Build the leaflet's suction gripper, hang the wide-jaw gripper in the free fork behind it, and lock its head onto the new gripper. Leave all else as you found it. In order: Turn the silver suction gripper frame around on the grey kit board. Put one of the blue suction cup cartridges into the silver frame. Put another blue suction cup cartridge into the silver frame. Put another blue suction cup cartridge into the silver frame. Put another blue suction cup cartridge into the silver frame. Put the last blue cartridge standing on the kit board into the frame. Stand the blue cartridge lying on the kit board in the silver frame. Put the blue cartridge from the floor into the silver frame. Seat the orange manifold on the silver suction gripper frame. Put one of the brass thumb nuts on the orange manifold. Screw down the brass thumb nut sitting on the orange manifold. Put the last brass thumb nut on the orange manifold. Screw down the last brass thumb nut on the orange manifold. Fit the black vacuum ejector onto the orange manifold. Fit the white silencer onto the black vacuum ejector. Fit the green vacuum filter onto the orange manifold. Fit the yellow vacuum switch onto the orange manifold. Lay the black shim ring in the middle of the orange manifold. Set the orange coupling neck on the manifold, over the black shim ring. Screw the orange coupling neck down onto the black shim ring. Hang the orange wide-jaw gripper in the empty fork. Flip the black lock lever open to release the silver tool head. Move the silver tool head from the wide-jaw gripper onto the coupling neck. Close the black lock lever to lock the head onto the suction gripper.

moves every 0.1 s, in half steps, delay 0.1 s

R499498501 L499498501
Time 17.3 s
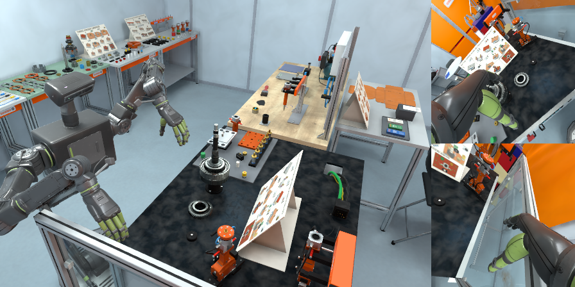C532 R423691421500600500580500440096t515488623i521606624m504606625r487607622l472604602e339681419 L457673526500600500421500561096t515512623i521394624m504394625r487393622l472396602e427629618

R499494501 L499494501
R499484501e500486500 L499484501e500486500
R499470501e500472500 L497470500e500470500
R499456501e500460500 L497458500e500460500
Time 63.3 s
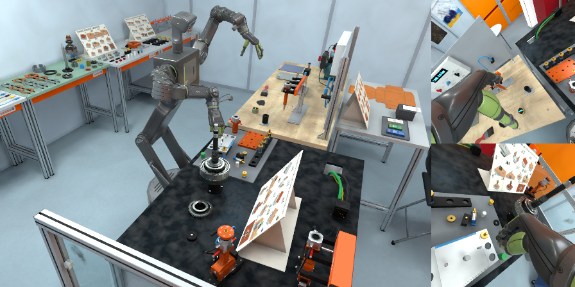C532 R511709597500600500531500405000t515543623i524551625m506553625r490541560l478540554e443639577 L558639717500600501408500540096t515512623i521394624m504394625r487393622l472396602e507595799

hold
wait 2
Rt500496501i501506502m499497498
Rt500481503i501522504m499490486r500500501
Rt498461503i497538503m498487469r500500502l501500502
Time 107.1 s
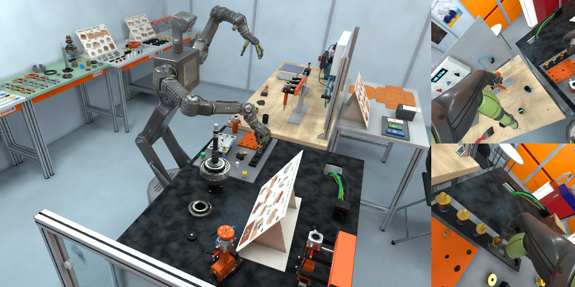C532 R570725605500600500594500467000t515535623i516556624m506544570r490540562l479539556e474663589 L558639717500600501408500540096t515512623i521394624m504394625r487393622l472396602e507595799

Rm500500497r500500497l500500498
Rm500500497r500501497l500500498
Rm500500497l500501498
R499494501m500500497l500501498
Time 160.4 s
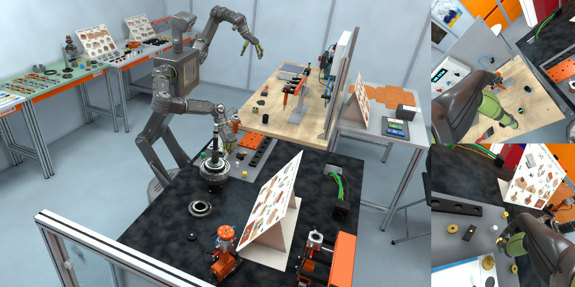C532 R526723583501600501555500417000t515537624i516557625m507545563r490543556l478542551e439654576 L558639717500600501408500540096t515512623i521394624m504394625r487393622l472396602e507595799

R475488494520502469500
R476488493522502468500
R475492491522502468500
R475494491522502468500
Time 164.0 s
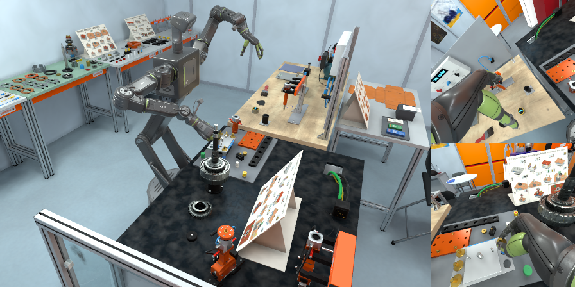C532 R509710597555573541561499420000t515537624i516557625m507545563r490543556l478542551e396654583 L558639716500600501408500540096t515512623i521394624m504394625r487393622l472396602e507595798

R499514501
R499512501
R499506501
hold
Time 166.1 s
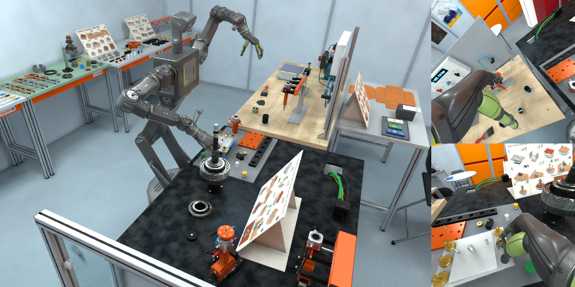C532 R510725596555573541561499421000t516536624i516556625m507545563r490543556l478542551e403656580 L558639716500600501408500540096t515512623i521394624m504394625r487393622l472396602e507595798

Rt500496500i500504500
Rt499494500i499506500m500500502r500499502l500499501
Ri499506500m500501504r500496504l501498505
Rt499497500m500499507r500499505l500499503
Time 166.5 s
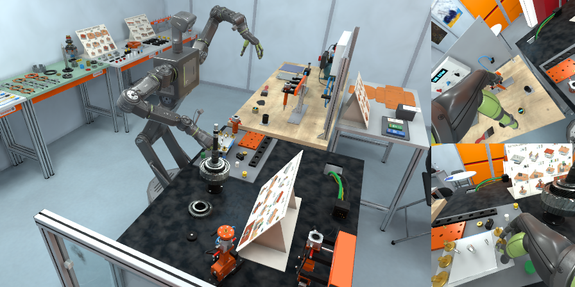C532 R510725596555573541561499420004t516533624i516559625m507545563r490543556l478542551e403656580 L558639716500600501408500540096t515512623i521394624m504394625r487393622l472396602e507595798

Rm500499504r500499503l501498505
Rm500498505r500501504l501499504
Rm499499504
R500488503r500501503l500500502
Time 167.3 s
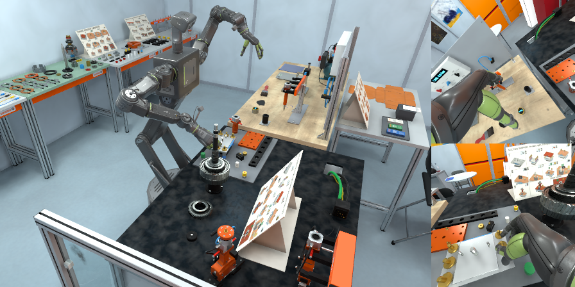C532 R510720596554574541561499421010t515529624i515565625m506543574r490541565l479539560e400655581 L558639716500600501408500540096t515512623i521394624m504394625r487393622l472396602e507595798

R496478493471484528500
R494482491464480535500
R494484491463478536500
R493486493463478536500
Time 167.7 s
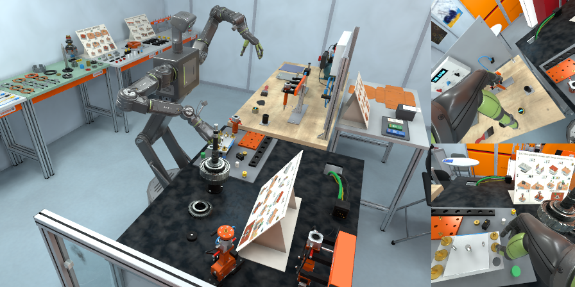C532 R508715594535589529569497427010t515529624i515565625m506544574r490540566l479539560e401654581 L558639716500600501408500540096t515512623i521394624m504394625r487393622l472396602e507595798

R492486491463480536500
R494486491467482532500e544494488 Le501500499
R494490494474486525500
R497492497483490517500
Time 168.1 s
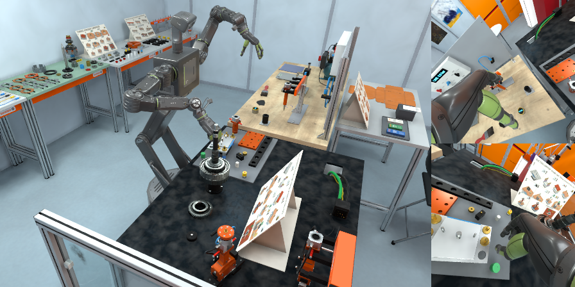C532 R506713591507599508579499439010t515529624i515565625m506544574r490540566l479539560e410654578 L558639716500600501408500540096t515512623i521394624m504394625r487393622l472396602e507595798

hold
hold
hold
hold
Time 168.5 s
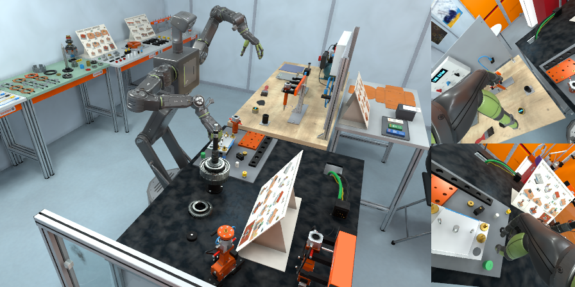C532 R505713590500600500582501443010t515529624i515565625m506544574r490540566l479539560e413654577 L558639716500600501408500540096t515512623i521394624m504394625r487393622l472396602e507595799

hold
Re499514501 Le500500500
R499498501
Re497516500 Le500500500
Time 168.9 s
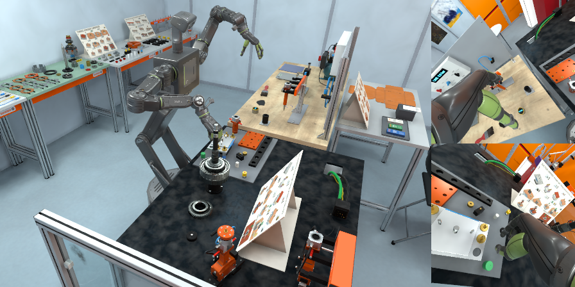C532 R505713590500600500582501443010t515529624i515565625m506544574r490540566l479539560e413655577 L558639716500600501408500540096t515512623i521394624m504394625r487393622l472396602e507595799

hold
Re499516501 Le500500500
hold
Re500516503
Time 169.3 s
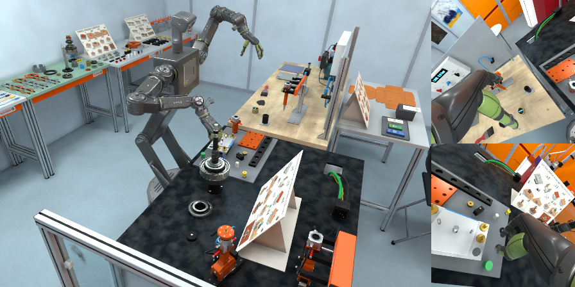C532 R505713590500600500582500443010t515529624i515565625m506544574r490540566l479539560e412657577 L558639716500600501408500540096t515512623i521394624m504394625r487393622l472396602e507595798

R500496503499500499500
Re501520504
Re499524504
Re499524504
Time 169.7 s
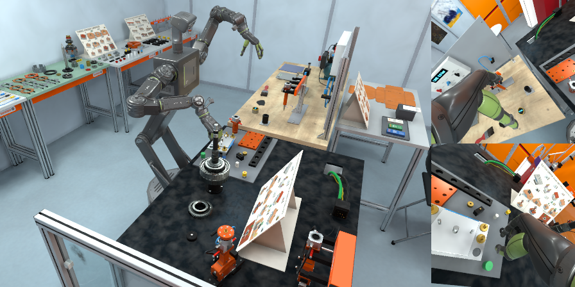C532 R505713590500600500582500443010t515529624i515565625m506544574r490540566l479539560e412661578 L558639716500600501408500540096t515512623i521394624m504394625r487393622l472396602e507595798

Re501524504
Re499528504
Re501532507
R500498503e503540509
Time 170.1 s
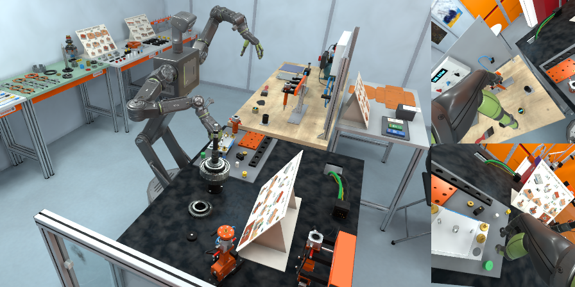C532 R505713590500600500582500442010t515529624i515565625m506544574r490540566l479539560e412666579 L558639716500600501408500540096t515512623i521394624m504394625r487393622l472396602e507595798

Re506546511
R500498503e505554514
Re507562518
Re510572524
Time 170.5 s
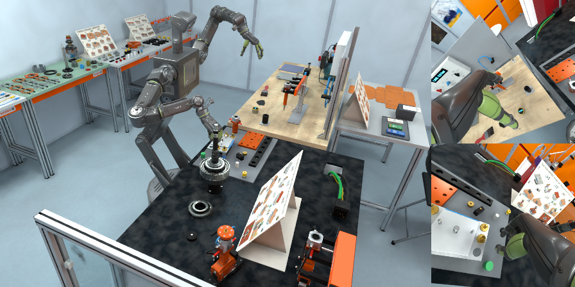C532 R505713590500600500582500442010t515529624i515565625m506544574r490540566l479539560e412676581 L558639716500600501408500540096t515512623i521394624m504394625r487393622l472396602e507595799

Re515578530
Re521578536
Re526578541
R500498503e532576547
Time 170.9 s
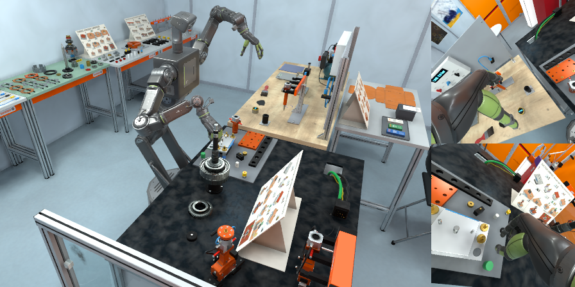C532 R505713590500600500582500442010t515529624i515565625m506544574r490540566l479539560e415692587 L558639716500600501408500540096t515512623i521394624m504394625r487393622l472396602e507595798

Re538572550
Re532554541
hold
R499496501
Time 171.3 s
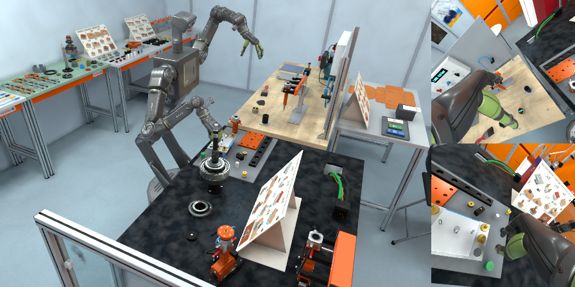C532 R505713590500600500582500442010t515529624i515565625m506544574r490540566l479539560e422707597 L558639717500600501408500540096t515512623i521394624m504394625r487393622l472396602e507595798

hold
R499498501500498500500
hold
Re493488490
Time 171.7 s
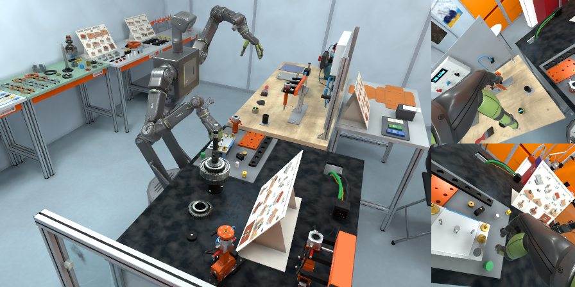C532 R505713590500600500582500443010t515529624i515565625m506544574r490540566l479539560e422707597 L558639716500600501408500540096t515512623i521394624m504394625r487393622l472396602e507595798

Re479462470
Re469440457
Re470432454
Re474428459
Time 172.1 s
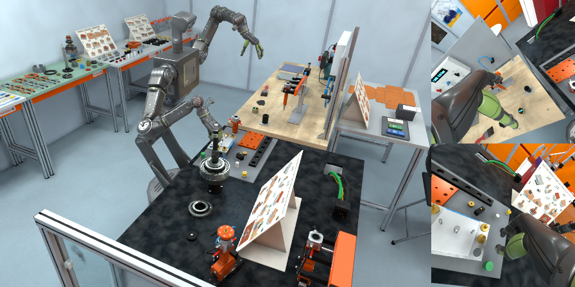C532 R505713590500600500582500443010t515529624i515565625m506544574r490540566l479539560e418700592 L558639717500600501408500540096t515512623i521394624m504394625r487393622l472396602e507595799

Re478428463
R497496500e481426469
Re485430473
Re489434477
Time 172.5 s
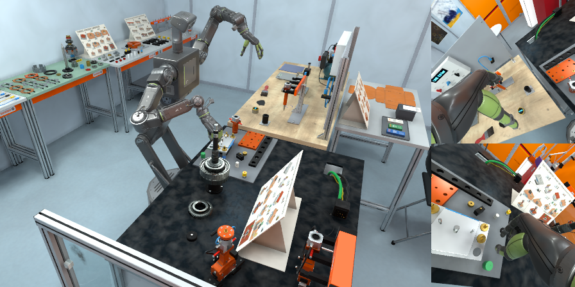C532 R505713590500600500582500443010t515529624i515565625m506544574r490540566l479539560e413685584 L558639716500600501408500540096t515512623i521394624m504394625r487393622l472396602e507595798

Re493440482
R499498501500502500500e497448486
Re497458489
Re497464491
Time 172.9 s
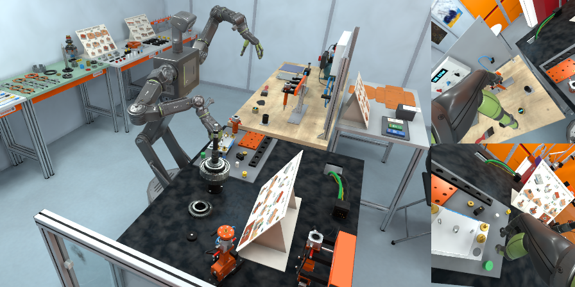C532 R505713590500600500582500443010t515529624i515565625m506544574r490540566l479539560e412672580 L558639716500600501408500540096t515512623i521394624m504394625r487393622l472396602e507595798

R497498503e496468493
Re500470494
Re501474496
R497496500
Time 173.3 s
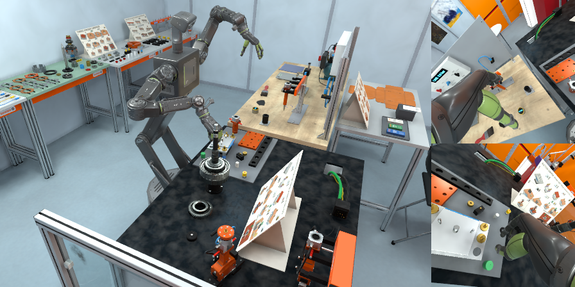C532 R505713590500600500582500442010t515529624i515565625m506544574r490540566l479539560e412665578 L558639716500600501408500540096t515512623i521394624m504394625r487393622l472396602e507595798

Re497480497
hold
Re500484497
Re503482497
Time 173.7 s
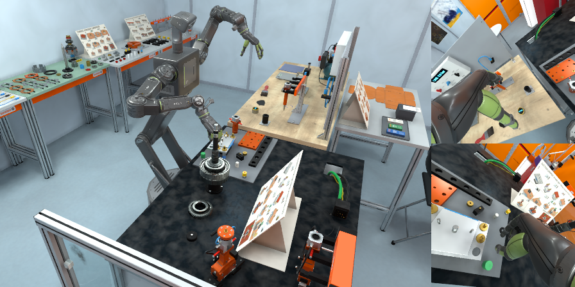C532 R505713590500600500582500442010t515529624i515565625m506544574r490540566l479539560e412661578 L558639716500600501408500540096t515512623i521394624m504394625r487393622l472396602e507595798

hold
Rt500498500i500502501e500486497
R484500501501500499500t500494500i500506501
R460500497504502496500i500505500
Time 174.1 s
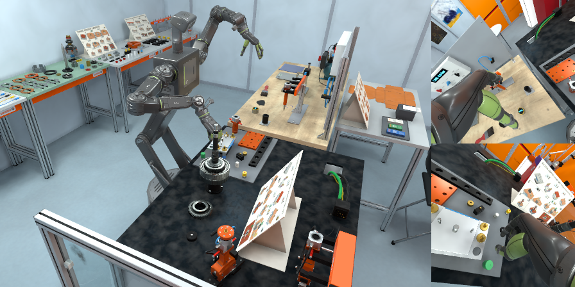C532 R505713590500600500582500443012t515528624i515566626m506544574r490540566l479539560e412658577 L558639716500600501408500540096t515512623i521394624m504394625r487393622l472396602e507595798

R429506493507502496500
R405506489509502492500e391458542
R393508487510504490500
R390508487513504490500
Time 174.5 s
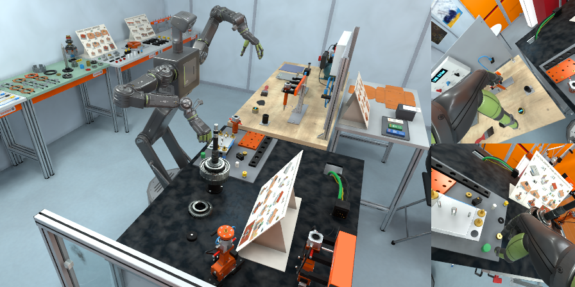C532 R492714588503600504581500442019t515523624i515570625m506544575r490540566l479539560e396651583 L558639716500600501408500540096t515512623i521394624m504394625r487393622l472396602e507595799

R390510487513504493500
R391512489511502492500
R398510490511502492500e441434580
R407508490510502493500e469426563
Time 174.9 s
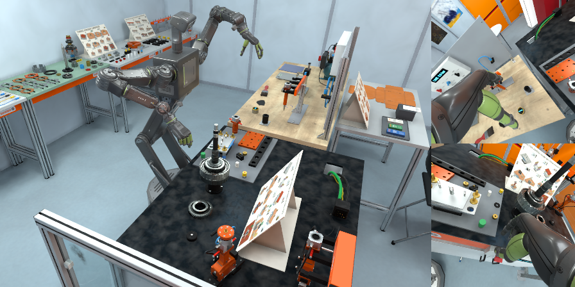C532 R465717585511598514580500439019t515523624i515570625m506544575r490540566l479539560e375637600 L558639716500600501408500540096t515512623i521394624m504394625r487393622l472396602e507595798

R417508492510502493500
R432510491509504494500
R449512491504504496500
R456514492504502496500
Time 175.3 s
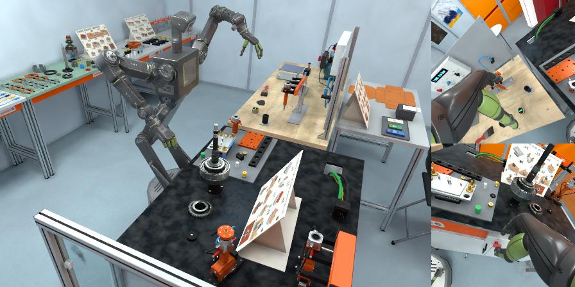C532 R449720584516597520578500437019t515523624i515570625m506544575r490540566l479539560e375618609 L557639717500600501408500540096t515512623i521394624m504394625r487393622l472396602e507595798

R456512495504500496500
R445526501507504496500
R428548503507510496500
R426566507503516500500e478548483
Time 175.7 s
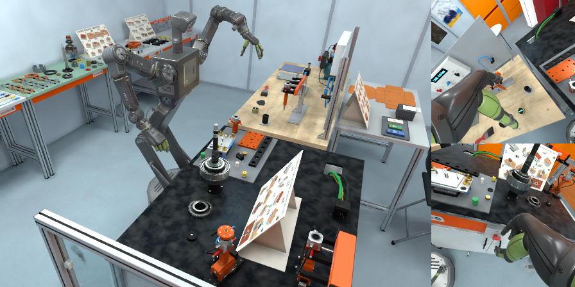C532 R440723583519596523577500436019t515523624i515570625m506544575r490540566l479539560e386610604 L558639716500600501408500540096t515512623i521394624m504394625r487393622l472396602e507595799

R443574511497522506500e455564497
R463578516494526511500e456570498
R478582521493526513500
R486584522493524513500
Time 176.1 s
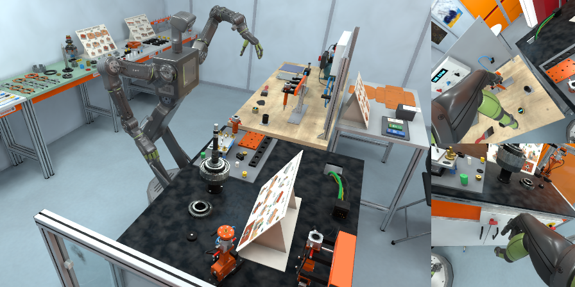C532 R427742585520596518564501423019t515523624i515570625m506544575r490540566l479539560e379622602 L557639717500600501408500540096t515512623i521394624m504394625r487393622l472396602e507595799

R486592520491526514500
R487600521490528515500e573602420
R490604524490528515500e589622428
R493604527490528513500
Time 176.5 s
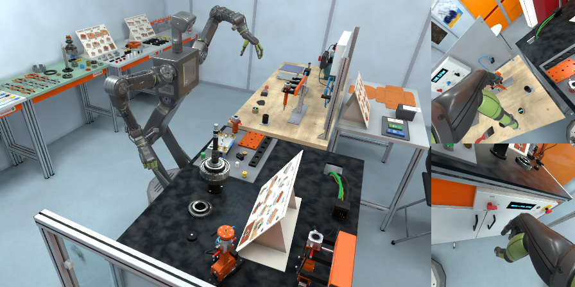C532 R424762589513599509548502412019t515523624i515570625m506544575r490540566l479539560e388641588 L558639717500600501408500540096t515512623i521394624m504394625r487393622l472396602e507595799

R495606530491524511500
R498604530494520508500
R502602531496516507500
R507602533497512506500e538612525
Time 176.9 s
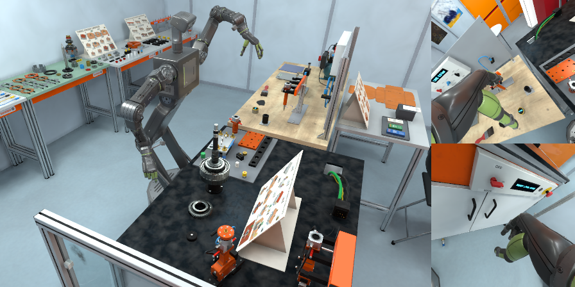C532 R422786595507600503532500405019t515523624i515570625m506544575r490540566l479539560e404670581 L558639716500600501408500540096t515512623i521394624m504394625r487393622l472396602e507595798

R508602534497512506500
R507602535498512507500
R509600535497510506500
R508598534497510506500
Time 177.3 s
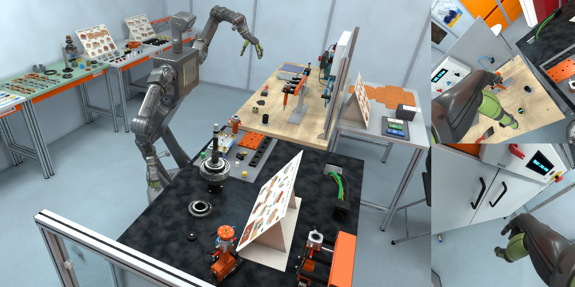C532 R424808602503600501524500403019t515523624i515570625m506544575r490540566l479539560e412693588 L558639716500600501408500540096t515512623i521394624m504394625r487393622l472396602e507595798

R508580528499510504500e505570557
R505558520500506503500e489546547
R500532511500504503500e491524528
hold
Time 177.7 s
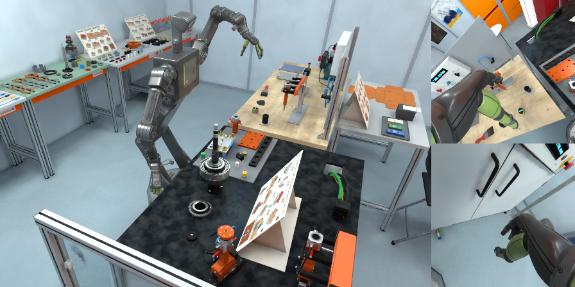C532 R425824607500600500518500402019t515523624i515570625m506544575r490540566l479539560e414708600 L558639717500600501408500540096t515512623i521394624m504394625r487393622l472396602e507595798

hold
hold
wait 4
R501500499
hold
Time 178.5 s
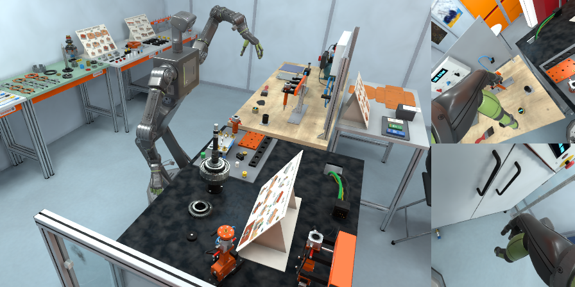C532 R425825607500600500518500402019t515523624i515570625m506544575r490540566l479539560e414709601 L558639717500600501408500540096t515512623i521394624m504394625r487393622l472396602e507595798

hold
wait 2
R504500504500496500500
R513502510501490499500e496504504
R524506516503482497500e490504507
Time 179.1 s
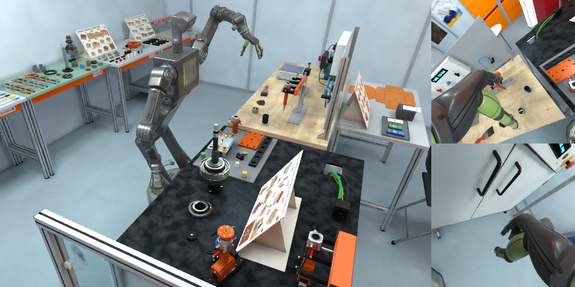C532 R425825607500600500519500402019t515523624i515570625m506544575r490540566l479539560e414710601 L558639717500600501408500540096t515512623i521394624m504394625r487393622l472396602e507595798

R532508524504472496500e487506510
R542508532503464494500e486508514
R546506533501458496500e481508518
R549504533499450496500e477508519
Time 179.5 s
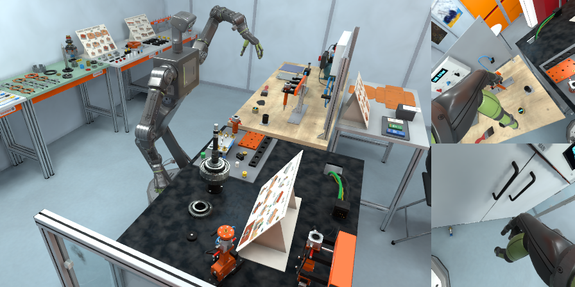C532 R432827612502600503537502407019t515523624i515570625m506544575r490540566l479539560e412711604 L558639717500600501408500540096t515512623i521394624m504394625r487393622l472396602e507595798

R548504535493444496500e474510522
R543502533487440496500e471510525
R536500529483436497500e467508526
R528498523479434498500e466504528
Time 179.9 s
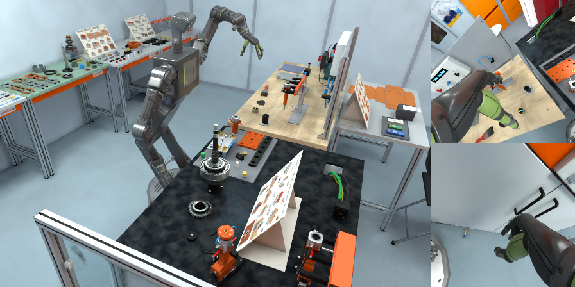C532 R443828619504600499571496429019t515523624i515570625m506544575r490540566l479539560e407713608 L558639717500600501408500540096t515512623i521394624m504394625r487393622l472396602e507595798

R515498516473432501500e466504528
R506498509469434505500e466502528
R494500503463436508500e464500526
R485502496463438511500e467500526
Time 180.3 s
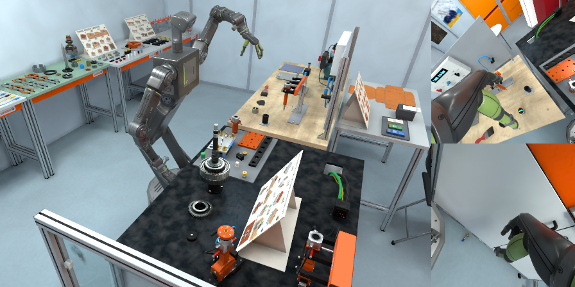C532 R447828622506598481596489473019t515523624i515570625m506544575r490540566l479539560e399714614 L558639717500600501408500540096t515512623i521394624m504394625r487393622l472396602e507595798

R475504491464442512500e469498525
R470502487464446512500e471496522
R468502487467452512500e474496519
R466502485472460514500e477494517
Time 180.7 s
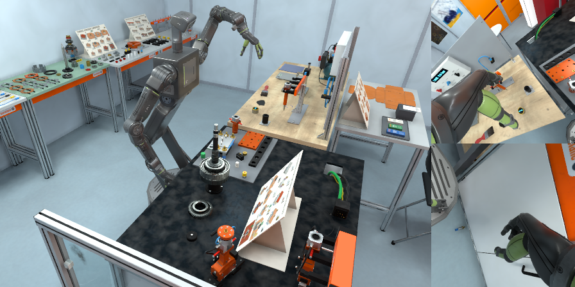C532 R442828619510590458598498519019t515523624i515570625m506544575r490540566l479539560e393713620 L558639717500600501408500540096t515512623i521394624m504394625r487393622l472396602e507595798

R469502485476466512500e480496514
R475502488481474510500e486496511
R483502491487482507500e490498507
R490500496493492504500
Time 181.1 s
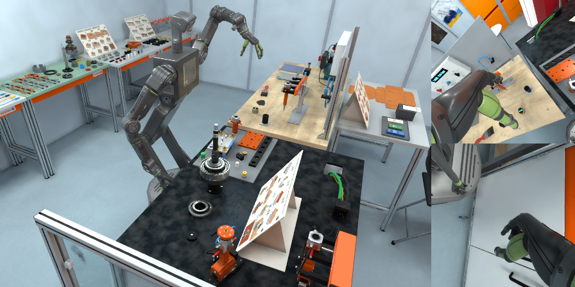C532 R435829616515582445590512543019t515523624i515570625m506544575r490540566l479539560e388712623 L558639717500600501408500540096t515512623i521394624m504394625r487393622l472396602e507595798

hold
R501498501500500500500
hold
hold
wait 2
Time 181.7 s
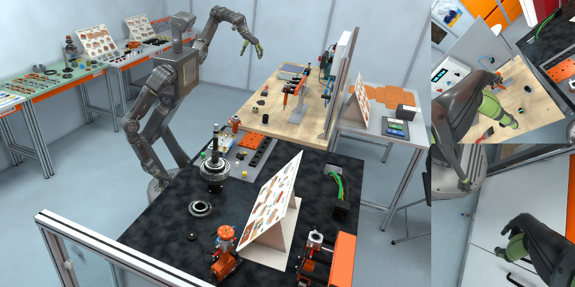C532 R434829615515581443588515546019t515523624i515570625m506544575r490540566l479539560e387712624 L558639717500600501408500540096t515512623i521394624m504394625r487393622l472396602e507595798

B499499504
B497496514
B494493528
B491489541
B488486552
